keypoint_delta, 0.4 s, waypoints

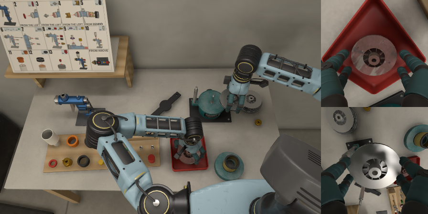R 243 809 488, 1 100 -1, -18 -1 -98, 85, tips 19 -49 131, 19 52 131, -19 51 131, -19 -50 131. L 78 995 348, 0 100 0, -74 0 67, 91, tips 19 53 132, 19 -54 132, -19 -54 132, -19 55 132. Base. Camera 1032, -4 87 49, 100 4 0

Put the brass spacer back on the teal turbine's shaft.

R445541568536500470460501536t499522500i502465498m502466498r502534497 L479464551515499461487499540t500482500i500518500m500518500r500482500 B500500500
